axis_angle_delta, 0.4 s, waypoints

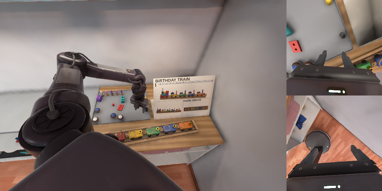R 264 -361 272, 0 0 -100, 0 -100 0, 110. L 423 372 74, 1 0 -100, 29 -96 1, 50. Base. Head 42 48. Camera 112 53 721, 49 45 -74, 67 -74 0

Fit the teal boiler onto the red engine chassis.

right position: 0.0 0.0 0.0
left position: -0.2 14.7 -0.2; rotation: 0.00 0.02 1.00 25.0
base: 0.0 0.0 0.0
